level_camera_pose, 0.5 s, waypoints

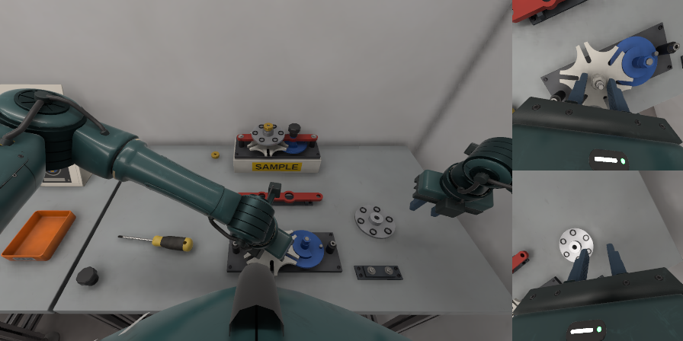R 388 443 311, 12 95 27, 92 -1 -39, 33. L 34 507 258, 20 94 28, 81 0 -59, 36. Base. Head 0 46. Camera 562, 0 72 70, 100 0 0
R597611328512595527592499461033 L508627314520594528581500441036 B500500500 E500500

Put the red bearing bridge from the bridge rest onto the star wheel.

L509613320516594529591497459048
